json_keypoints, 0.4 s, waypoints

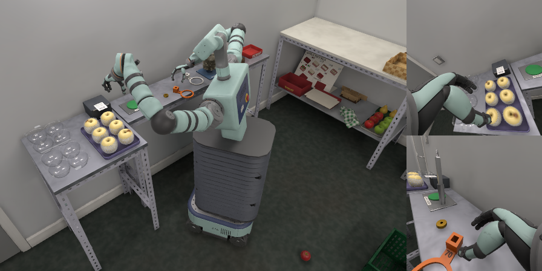R 439 -292 917, 1 59 -81, 100 -2 0, 52, tips 13 7 105, 18 72 106, 3 72 105. L 467 303 1202, 0 -17 -99, -100 0 0, 58, tips 12 -4 104, 18 -75 105, 3 -75 106. Base. Camera -249 1233 1947, 23 -70 -67, -94 -33 1
{"right": {"points": [437.1, -362.4, 1014.7, 402.7, -291.4, 917.5, 474.3, -292.9, 917.5], "thumb": [12.8, 7.3, 104.6], "index": [17.8, 71.6, 105.8], "middle": [3.5, 71.6, 105.3]}, "left": {"points": [467.0, 323.0, 1320.0, 428.3, 302.3, 1201.7, 506.6, 302.7, 1201.9], "thumb": [12.3, -3.8, 104.4], "index": [17.7, -74.6, 105.4], "middle": [3.2, -74.7, 105.5]}, "base": [0.0, 0.0, 0.000]}

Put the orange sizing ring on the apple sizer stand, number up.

{"right": {"points": [434.9, -358.2, 1011.4, 402.0, -286.5, 914.3, 472.9, -289.3, 914.1], "thumb": [12.9, 8.7, 104.6], "index": [17.7, 71.8, 105.8], "middle": [3.5, 70.2, 105.3]}, "left": {"points": [467.2, 322.9, 1320.0, 428.5, 302.2, 1201.6, 506.7, 302.6, 1201.9], "thumb": [12.6, -4.3, 104.4], "index": [17.5, -74.4, 105.2], "middle": [3.2, -74.1, 105.5]}, "base": [-0.1, 0.1, 0.000]}
